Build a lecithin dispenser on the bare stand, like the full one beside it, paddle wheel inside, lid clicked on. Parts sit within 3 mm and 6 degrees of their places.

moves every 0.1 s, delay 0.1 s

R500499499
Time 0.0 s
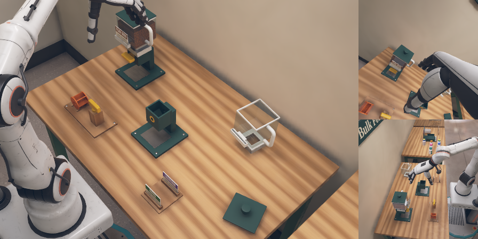C549 R453702518500600500576500565136t521485675i530648677m506649678r482650673l460647646e412652392

Ri499500500m500498500
R501500499i497500500m500473498r500485502l500497502
R501500499i494500500m501437479r501441491l502469509
Ri493500499m502423446r502417458l509424494
Rm503446439r503430425l510414454
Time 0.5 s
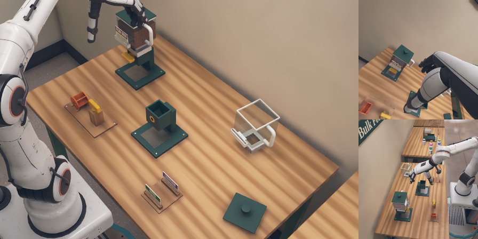C549 R453702518500600500576500565126t521485675i527648677m506616673r482625674l461638650e412652392

Rm502478457r502469435l506446436
Rm501495484l501487452
Rm500499491r501500491l499502479
Rm500500494r501500497l501500495
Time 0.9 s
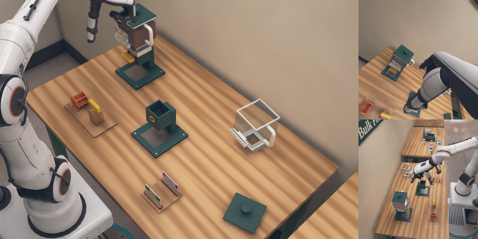C549 R453702518500600500576500565097t521484675i522643678m509562612r485557597l469554593e412652392

Rl501500497 B498504500
Rl501500497 B491513500
B482525500
B475536500
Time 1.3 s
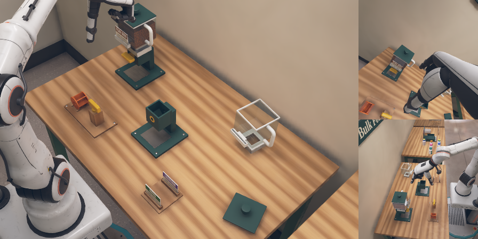C549 R452702518500600500576500565097t521484675i522643678m509562606r486557594l469555586e410652392

B470544500
B468547500
B467547500
B470543500
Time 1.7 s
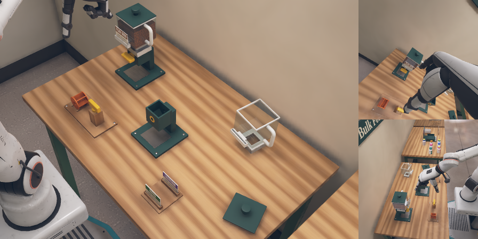C549 R430702524500600500576500565097t521484675i522643678m509562606r486557594l469555585e389652398

B476535500
B482526499
B490513500
hold
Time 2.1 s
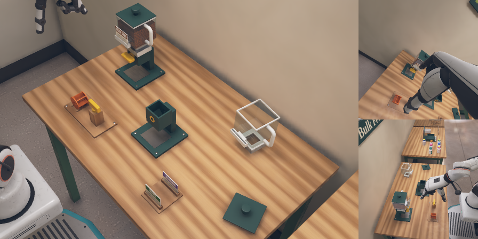C549 R411702528501600500576500565097t521484675i522643678m509562606r486557594l469555585e370652402

hold
hold
hold
hold
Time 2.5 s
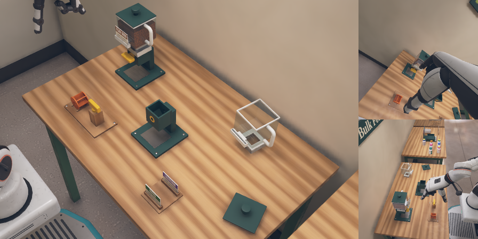C549 R411702528500600500576500565097t521484675i522643678m509562606r486557594l469555585e369652403

hold
R500500499i500501500
R500505499499504500500t500506501i500496500
R500511498498508500500t500511501i500490500
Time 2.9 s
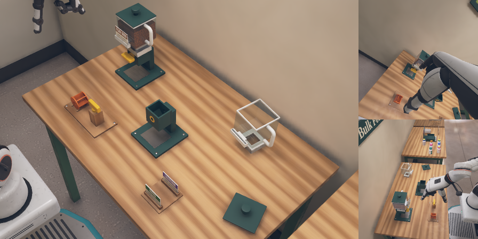C549 R410702528500600500577500564097t521484675i522643678m509562606r486557594l469555585e369652403

R499521498497515499500t500514501i500488500
R499530498495522498500t500513500i500489499
R499537498494526497500t500513500i500488500
R499539498494528496500t500513500i500488500
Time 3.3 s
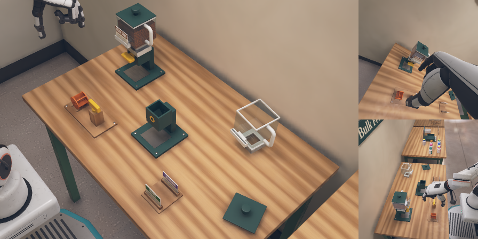C549 R410712528501600494591501542072t522502677i522628678m509562606r486557594l469555585e370651408

R498539497495528494500t500513500i500487500
R498540497495529493500t500512500i500488500
R498539497495528492500t500510500i500488500
R497539497496528490500t500510500i500488500
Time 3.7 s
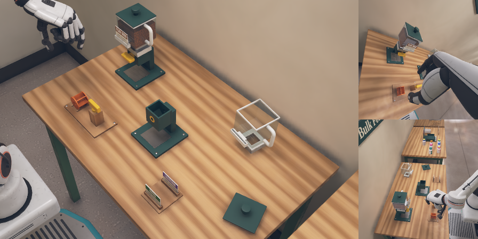C549 R409729526505599487600495501048t522517677i522612678m509562606r486557594l469555585e371652424

R497539497496528488500t500510500i500488500
R497539497497527488500t500510500i500489500
R497540497498526487500t500510500i500489500
R498539497499525486500t500510500i500488500
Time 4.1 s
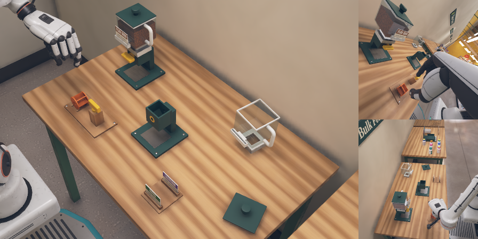C549 R409746525516597479590477462029t522529677i522597678m509562606r486557594l469555585e370657446

R498540497499524485500t500511500i500488500
R499538496499521487500t500511500i501489500
R502533494500515491500t500511500i500494500
R504527493500509494500t500511500i500496500
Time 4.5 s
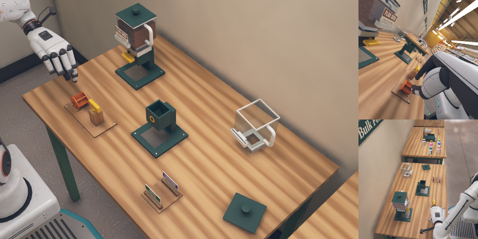C549 R408762524527592471565460435008t522543677i523583678m509562606r486557594l469555585e369668466

R504519493t500502499i500495499m500500499l501501499
R503512495500501500500t501508497i502488496m500500496r500501497l501501497
R502504497t500503500i500501500m500499500r499500500l501500500
R501501498t500505499i500498499m500500499r500500499l500500499
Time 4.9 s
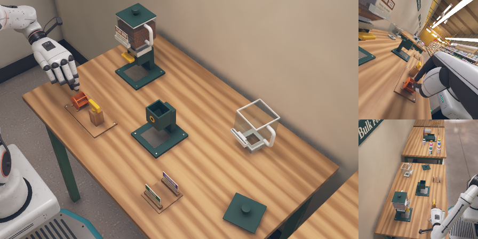C549 R410770521529591469560458432000t522552675i524574676m509562603r486557592l470556583e369673472

Rt500509498i501494498m500500497r500501497l500501497
Rt499499501i499504501m500500501r500500501l500500501
Rt500499501i500502501m500500502r500500502l500500502
Rt499497502i499506502m500500503
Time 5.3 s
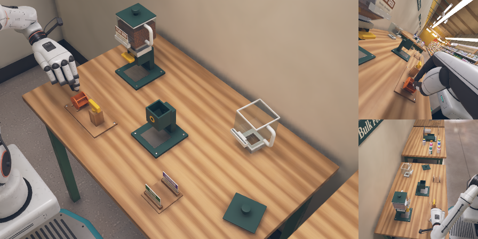C549 R410770521529591469560458432000t522555676i523576677m509561604r486557592l470556583e370673472

hold
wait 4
R501498498
hold
hold
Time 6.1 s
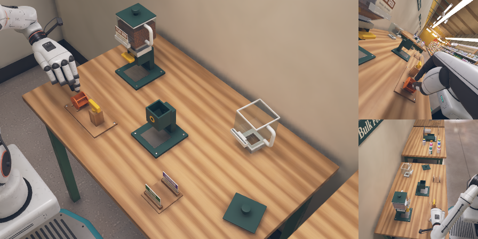C549 R410770521529591469560458432000t521553677i523580678m509562605r486557594l469556584e370672471

hold
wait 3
R500502498
R500505498
R502509496
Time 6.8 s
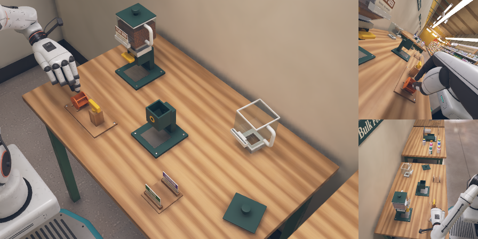C549 R410771521529591469560458432000t521553677i523580678m509562605r486557594l469556584e370672471

R503511495
R503511495
R502509496
R502505497
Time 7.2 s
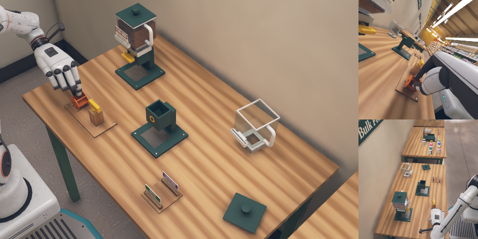C549 R411775519529591469560458432000t521553677i523580678m509562605r486557594l469556584e370673472

R502502498
R501502498t500498500
R501501498499500500500i499503501
hold
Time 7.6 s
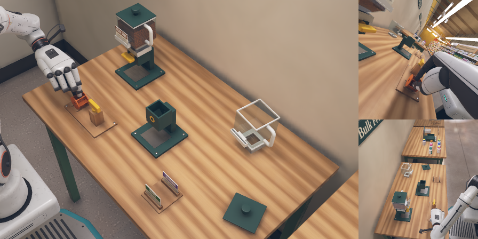C549 R412776519529591469560458432000t521554676i523579678m509562605r486557594l469556584e370673473

R501501498t500497500i499504501
Rt500501500i500500501
Rt500504501i500497501
Rt500503501i500496501
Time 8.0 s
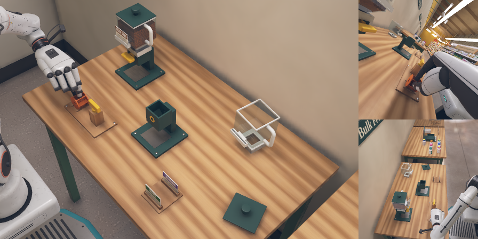C549 R412776519529591469560458432000t521554676i523577678m509562605r486557594l469556584e370674473

Rt500500499i500499499
Rt501504498i501496498m500500498r500500498l501500499
Rt501509496i501494496m500500495r500500496l501500496
Rt501512496r500500496
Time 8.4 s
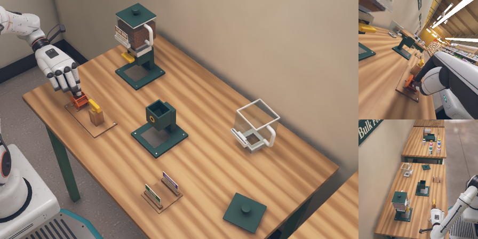C549 R412776519529591469560457432000t521553677i524573678m509562604r486557593l470556584e370674473

Ri501495497m500500495r500500496l501501496
Rt501508498i501492497m500500496r500500496l501501496
Rm500500496r500500496
Rm500500496r500501496l500501497
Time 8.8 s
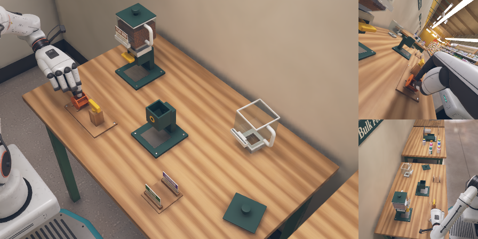C549 R412776519529590469560457432000t521556676i523576678m509562598r486557587l470557578e370674473

Rm500500496r499501496l500501497
R500498499m500500496r499501496l500501497
R501494499m500500496r499501496l500501497
R503485499501500501500
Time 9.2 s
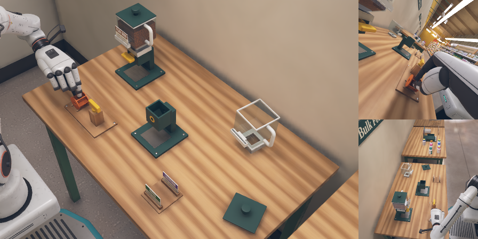C549 R412776519529590468560457432000t521556676i523576678m509562593r486558582l469558574e370674473

R507476500501500502500m500501497r500502498l500501498
R517466502502500503500
R528460502503501505500
R539460496504501506500m500501499r499502499
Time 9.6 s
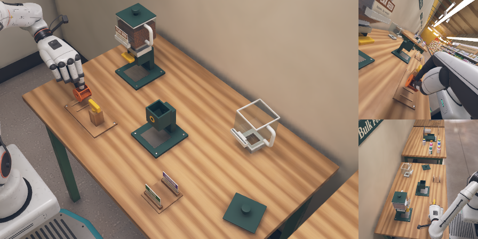C549 R417765520525592471562461431000t521556676i523576678m509563590r486560580l469559572e372670468

R546464490505501507500
R549469482506501507500
R550474476506501506500
R549479471505500504500
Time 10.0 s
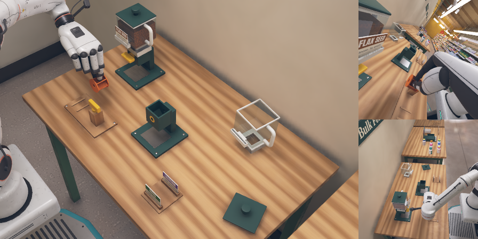C549 R436750515514597478564474428000t521556676i523576678m509564589r485561579l469560572e380663457

R551480468506500504500
R549482467506500504500
R550482466506500503500
R548482467506500502500
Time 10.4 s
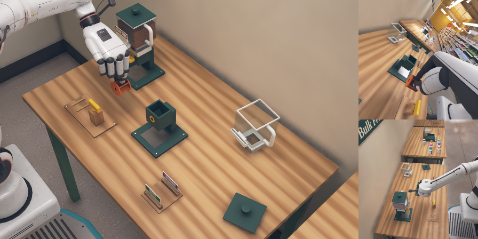C549 R457743502506599487566486426000t521556676i523576678m509564589r485561579l469560572e384657443

R549481467506500502500
R548483468505500502500
R547488470505500501500
R538497476505500500500
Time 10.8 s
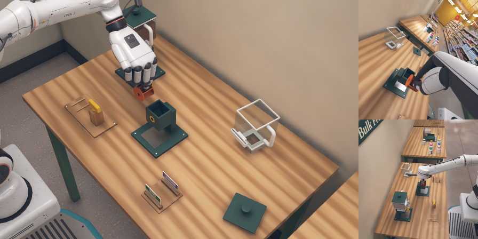C549 R478735488501600495566496425000t521556676i523576678m509564589r485561579l469560572e387655435

R527506482
R513512490501499499500
R503512497
R499507500
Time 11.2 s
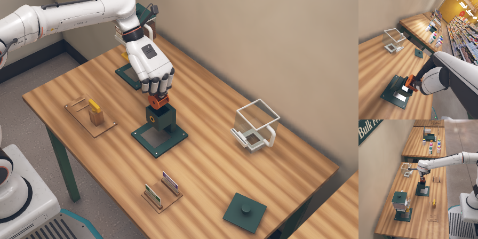C549 R488738482500600500567500426000t521556676i523576678m509564589r485561579l469560572e390655432

R499503500
hold
hold
hold
hold
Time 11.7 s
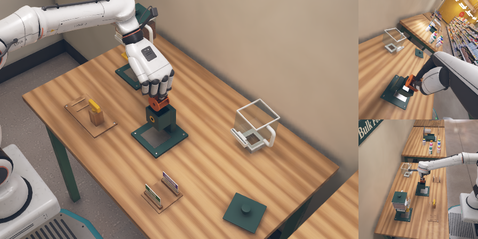C549 R488740482501600499567499426000t521556676i523576678m509564589r485561579l469560572e390655433

hold
R499500500
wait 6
R500500499501501501500
R500501498502502502500
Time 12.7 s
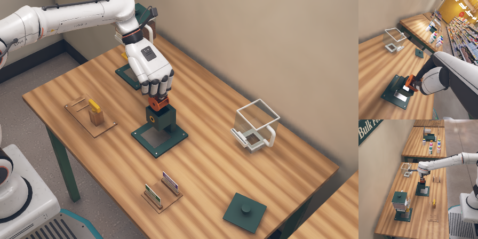C549 R488740483501600499567499425000t521556676i523576678m509564589r485561579l469560572e390655433

R501502496502502503500
R501503496502502503500
R500504497502502502500
R500505498
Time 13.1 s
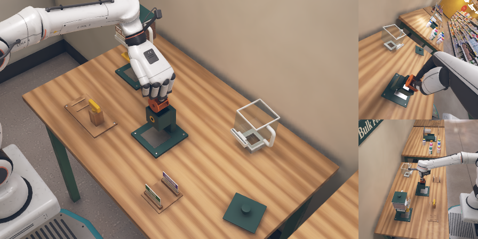C549 R488741482497600502564504423000t521556676i523576678m509564589r485561579l469560572e391656433

R500505499
R499505499
R499505499
R500505499
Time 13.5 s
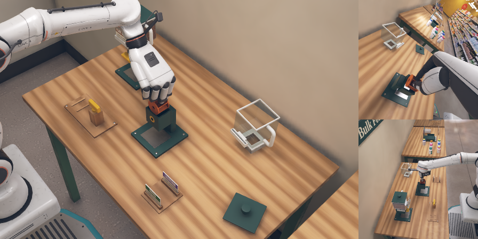C549 R488744482496600503564505423000t521556676i523576678m509564589r485561579l469560572e392656433

R500504499
R499504499
R499504499
R500505499
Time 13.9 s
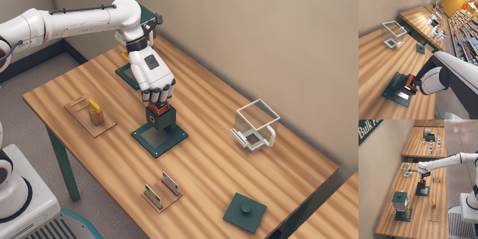C549 R488746482497600503564504423000t521556676i523576678m509564589r485561579l469560572e392656433

R500505499
R500505499
R499505499
R499505499
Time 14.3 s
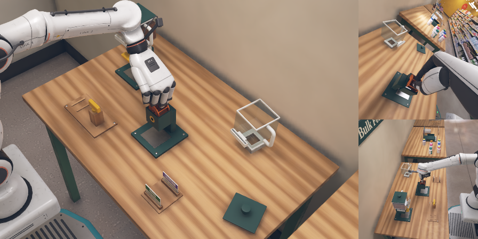C549 R488749482497600503564504423000t521556676i523576678m509564589r485561579l469560572e392656434

R500504499
R500504499
R500505499
R499505499
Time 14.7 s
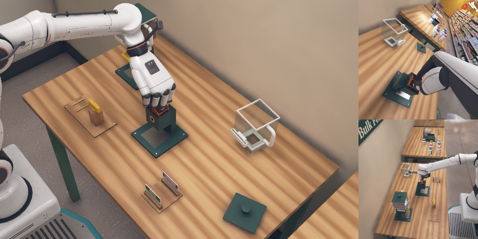C549 R488751482497600503564504423000t521556676i523576678m509564589r485561579l469560572e393656434

R499505499
R499504499
R500505499
R500505499
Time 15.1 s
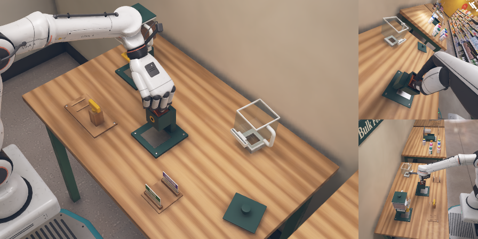C549 R488754481497600503564504423000t521556676i523576678m509564589r485561579l469560572e393657435

R499505499
R499504499
R500504499
R500503499
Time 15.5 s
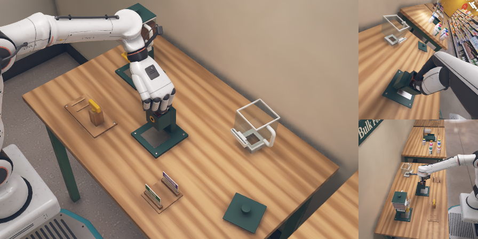C549 R488756481497600503564504423000t521556676i523576678m509564589r485561579l469560572e394657435

R500499499
hold
R500499499
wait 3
Rt501505498i501495498
R500498499t500501500i500499500
